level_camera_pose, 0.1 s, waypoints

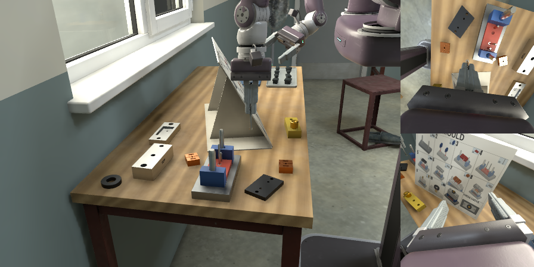R 248 271 1281, -81 44 -40, -55 -30 78, 94. L 110 308 817, -2 99 -11, -98 0 21, 3. Base. Camera 471, -2 41 91, 100 6 0
R562568570419544460445470578094 L528577454498599489402500521003 B500500500

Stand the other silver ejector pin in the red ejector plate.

L509581439497599487402500521000
